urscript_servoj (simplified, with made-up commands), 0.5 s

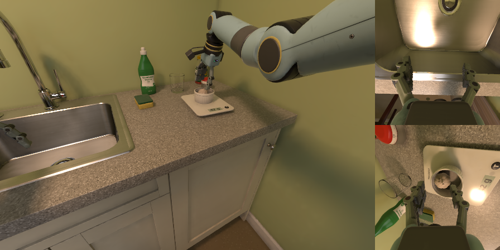R joints 62 17 42 13 -84 78, 710 -419 1005, 34 -1 -94, -94 0 -34, 57. L joints 50 0 59 0 -108 0, 615 241 950, 0 0 -100, 0 -100 0, 104. Torso joints 508. Camera 151 -42 1208, 75 -40 -53, -47 -88 0
right: servoj([1.0738, 0.2990, 0.7392, 0.2219, -1.4704, 1.3538])
right: rq_move(115)
left: servoj([0.8744, 0.0001, 1.0348, -0.0001, -1.8907, -0.0005])
left: rq_move(0)
set_torso([0.508])

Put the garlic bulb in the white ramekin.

right: servoj([1.1438, 0.2969, 0.8308, 0.1815, -1.7461, 1.3708])
right: rq_move(0)
